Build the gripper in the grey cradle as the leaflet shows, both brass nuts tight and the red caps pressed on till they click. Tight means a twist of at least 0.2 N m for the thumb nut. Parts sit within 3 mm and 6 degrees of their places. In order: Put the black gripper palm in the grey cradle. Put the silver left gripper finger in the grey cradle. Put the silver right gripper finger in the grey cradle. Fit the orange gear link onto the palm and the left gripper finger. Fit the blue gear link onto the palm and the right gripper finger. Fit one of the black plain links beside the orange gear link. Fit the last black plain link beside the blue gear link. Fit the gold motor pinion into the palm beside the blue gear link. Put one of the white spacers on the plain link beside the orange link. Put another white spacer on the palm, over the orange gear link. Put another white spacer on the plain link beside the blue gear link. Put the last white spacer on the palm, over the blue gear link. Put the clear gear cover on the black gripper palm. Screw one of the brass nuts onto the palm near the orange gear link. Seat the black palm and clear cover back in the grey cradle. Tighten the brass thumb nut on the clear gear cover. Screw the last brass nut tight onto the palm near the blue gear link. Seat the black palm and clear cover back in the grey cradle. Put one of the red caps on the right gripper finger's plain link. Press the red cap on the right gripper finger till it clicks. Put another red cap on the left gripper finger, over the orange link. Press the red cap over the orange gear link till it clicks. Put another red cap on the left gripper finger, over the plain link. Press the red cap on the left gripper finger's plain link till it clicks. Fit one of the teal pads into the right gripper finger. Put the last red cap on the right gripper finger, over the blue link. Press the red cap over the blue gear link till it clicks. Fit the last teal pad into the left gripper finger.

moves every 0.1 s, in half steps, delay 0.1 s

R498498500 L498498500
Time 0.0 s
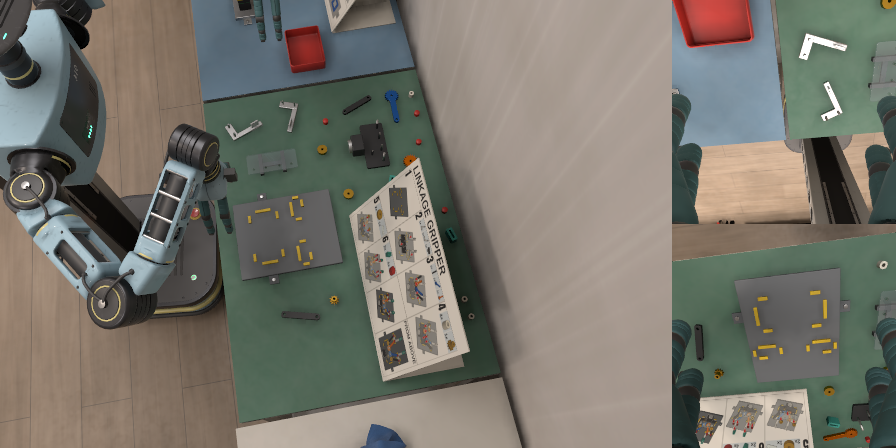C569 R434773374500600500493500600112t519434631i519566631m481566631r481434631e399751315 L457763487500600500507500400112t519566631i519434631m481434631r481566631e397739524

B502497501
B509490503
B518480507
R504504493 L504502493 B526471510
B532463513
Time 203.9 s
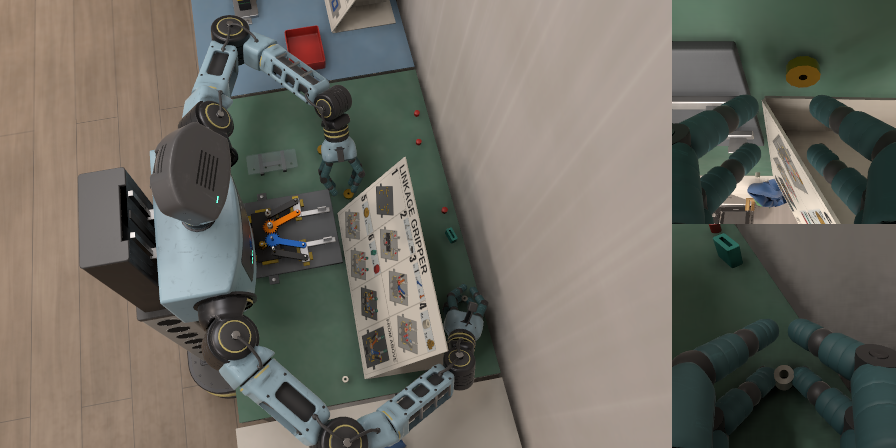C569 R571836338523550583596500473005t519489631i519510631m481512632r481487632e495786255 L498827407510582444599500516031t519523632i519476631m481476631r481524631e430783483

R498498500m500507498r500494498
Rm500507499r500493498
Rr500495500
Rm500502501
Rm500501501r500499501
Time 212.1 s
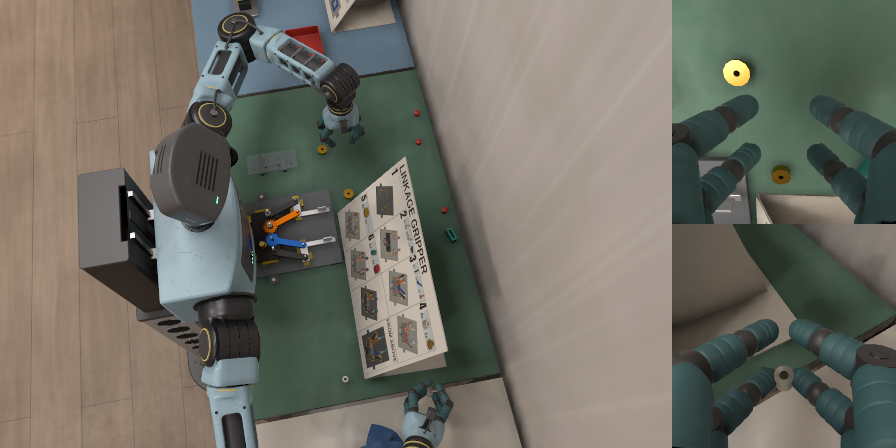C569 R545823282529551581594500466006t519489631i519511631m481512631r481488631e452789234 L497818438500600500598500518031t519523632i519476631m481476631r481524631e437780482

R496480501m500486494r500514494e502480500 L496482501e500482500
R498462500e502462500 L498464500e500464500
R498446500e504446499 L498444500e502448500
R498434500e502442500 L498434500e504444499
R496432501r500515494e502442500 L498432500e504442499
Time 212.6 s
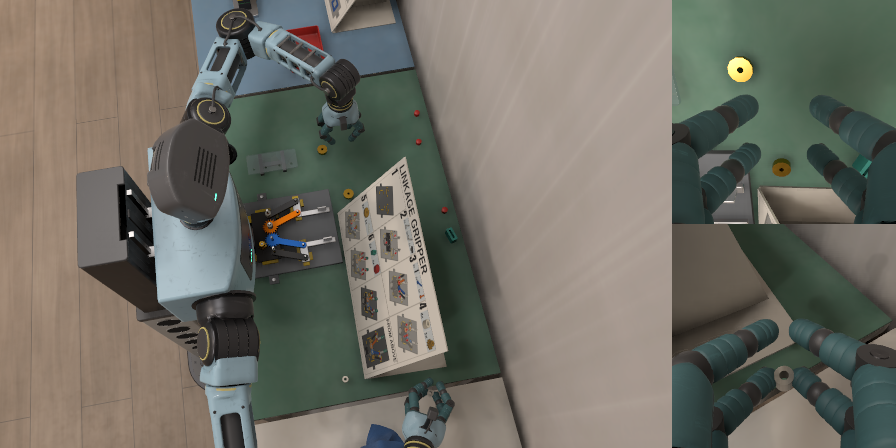C569 R545818282529550581594500466006t519489631i519511631m481512631r481488631e452785234 L497814438500600500598500518031t519523632i519476631m481476631r481524631e437775482

R496436501m500485494e502442500 L498438500e502442500
R498442500e502442500 L498442500e500444500
R498444500e502442500 L498446500e500444500
R498454500r500515493e504444501 L498454500e498446500
R498470500m500485493r500516493e502458501 Le499462502
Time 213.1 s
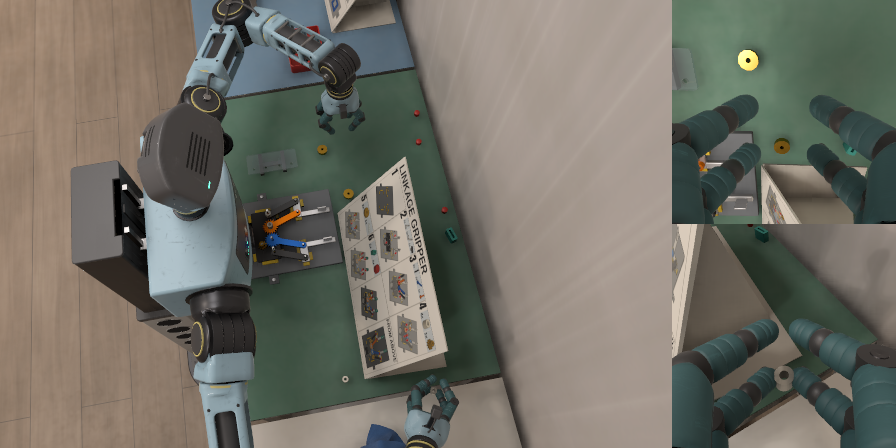C569 R545806282529550581594500466006t519489631i519511631m481512632r481488632e452773234 L497801438500600500598500518031t519523632i519476631m481476631r481524631e437764482

Rm500484493
hold
hold
hold
R496496501r500517493 B497500500
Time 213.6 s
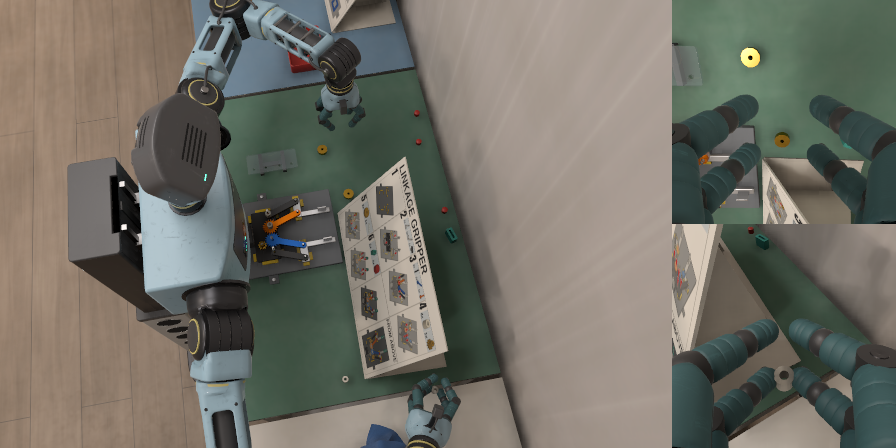C569 R545803282529550581594500466006t519489631i519511631m481512632r481488632e452768234 L497798438500600500598500518031t519523632i519476631m481476631r481524631e437759482

B488500500
Rm500483492r500517492 B474500500
B460500501
B450500501
B443500501
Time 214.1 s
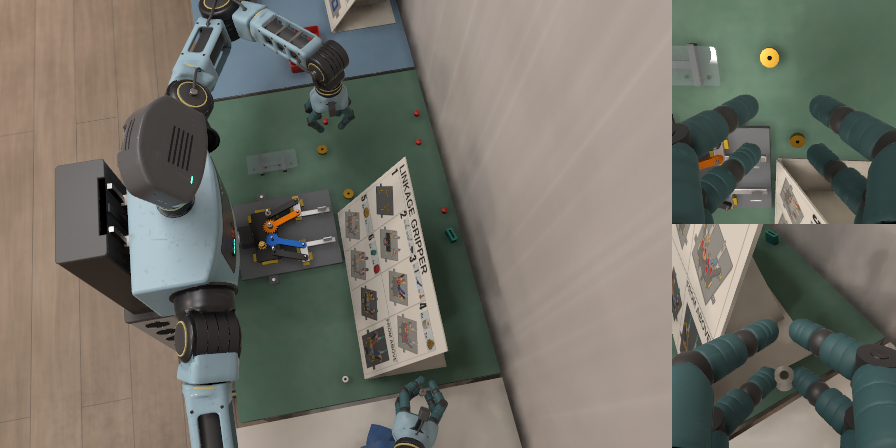C569 R536803281529551581594500466006t519489631i519511631m481512632r481489632e442769232 L487798436499600500598501518031t519523632i519476631m481476631r481524631e426759481

Rr500517492 B441501500
Rm500482492 B443501500
B449500501
Rm500482491r500518491 B458500501
B470500500
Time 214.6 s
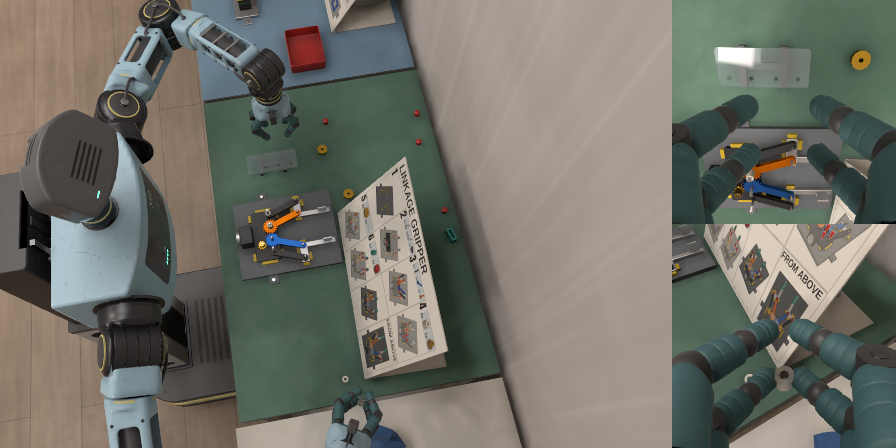C569 R507802276529550581594500466006t519489631i519511631m481512632r481489632e413768227 L458797431500600500598500518031t519523632i519476631m481476631r481524631e396759475

B485500500
hold
R509504502500500502500m500481491
hold
Rr500519491
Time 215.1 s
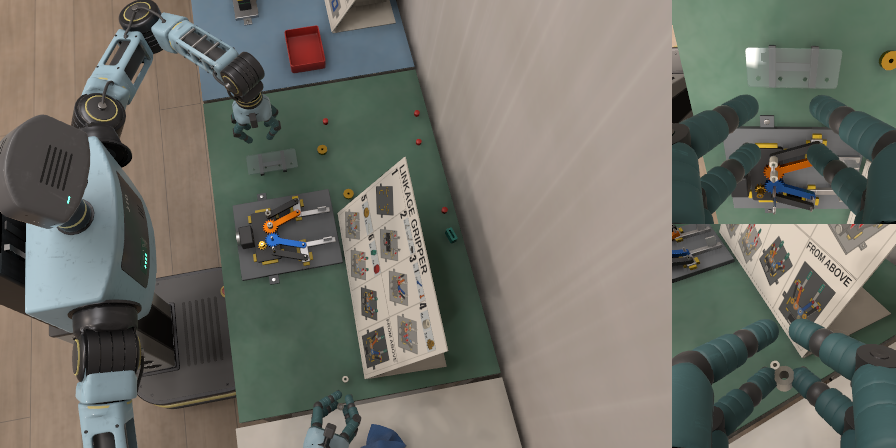C569 R497802274529550581594500466006t519489631i519511631m481511631r481489631e405768225 L449798430500600500598500518031t519523632i519476631m481476631r481524631e388759474

hold
hold
Rr500519490
R500500502m500481490 L500500502
Rm500480490
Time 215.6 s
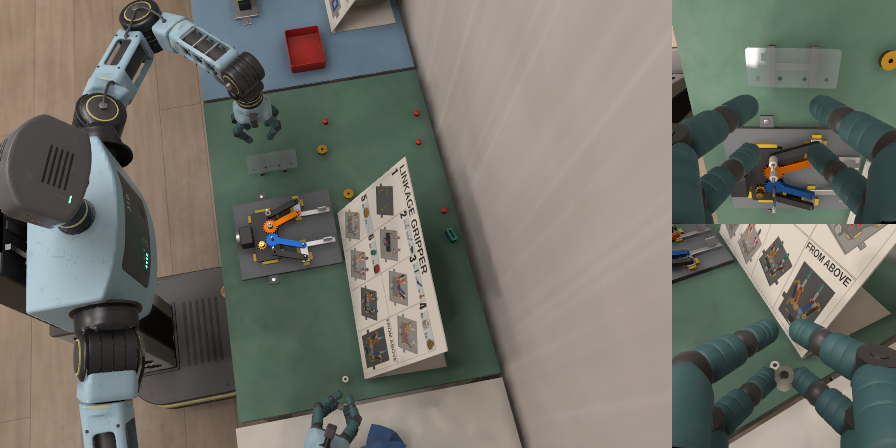C569 R497802274529550581594500466006t519489631i519511631m481511631r481489631e405768225 L448797430500600500598500518031t519523632i519476631m481476631r481524631e388759474

hold
Rr500520490
hold
hold
R473506523
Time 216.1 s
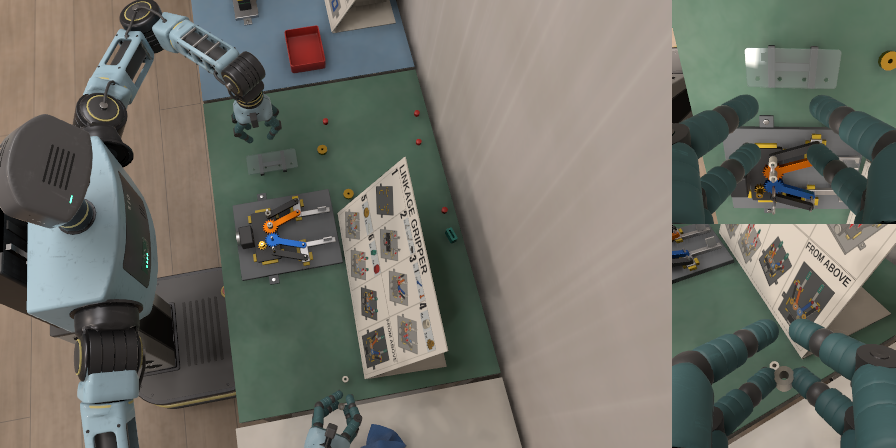C569 R497802274529550581594500466006t519489631i519511631m481511631r481489631e405768225 L448797430500600500598500518031t519523632i519476631m481476631r481524631e388759474

R449510545
R429516565500498500500
R422516577m500479490r500521490
R423516589500496500500
R427518596500494500500e458512506
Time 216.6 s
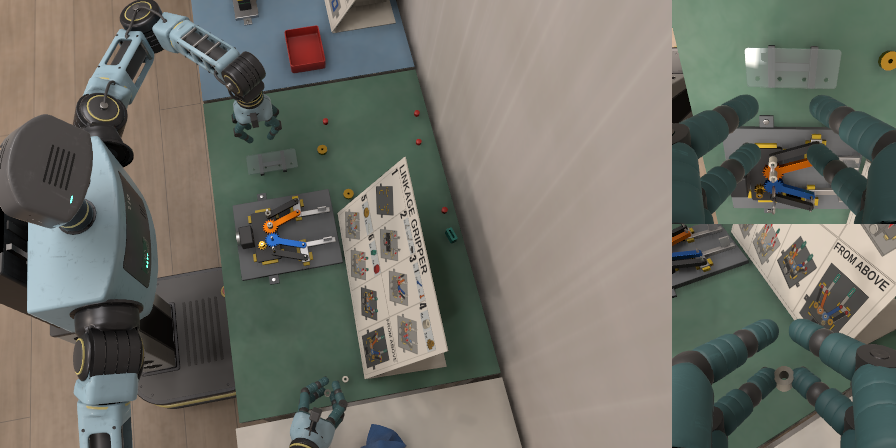C569 R488805283529551581594500467006t519489631i519511631m481511631r481489631e397774226 L448797430500600500598500518031t519523632i519476631m481476631r481524631e388759474

R432518607502494500500e471514507
R434518617502492500500m500479489e485516508
R434518635502486500500r500521489
R435518654502480500500r500522489
R437518664502476500500
